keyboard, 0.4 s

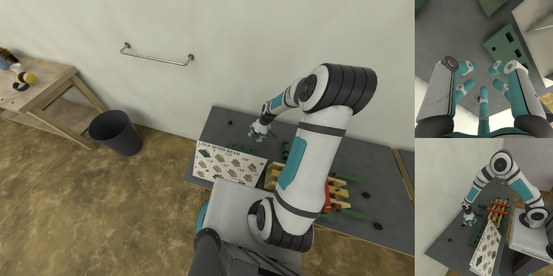R 320 782 475, 1 100 -1, -95 1 32, 43, tips 0 -35 145, 25 -8 144, 16 21 145, -16 22 144, -26 -8 144. Base. Camera 949, 0 86 50, 100 0 0

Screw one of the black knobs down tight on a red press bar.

> a33 f19 w55 x10 thumb 0 3 1 index 1 0 1 middle 1 2 0 ring -1 1 1 little -1 0 1
